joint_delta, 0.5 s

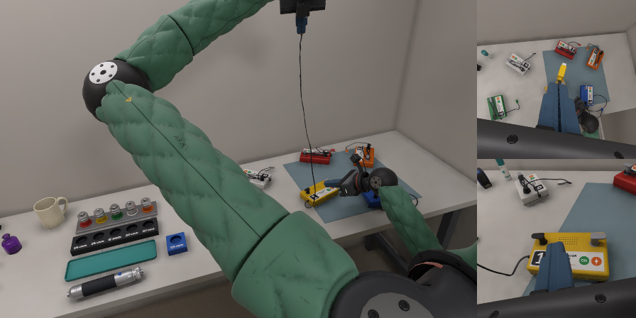R joints 9 3 -6 113 29 -63 157, 800 -111 86, 76 47 -46, 53 -85 0, 0. L joints 109 30 -77 97 85 -87 -131, 816 2 642, 49 -21 -84, -35 -94 3, 0. Torso joints 733. Camera -66 405 845, 82 -18 -54, -26 -96 -8

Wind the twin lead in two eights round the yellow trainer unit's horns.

R485459517455476546459501 L503397485389474529491499
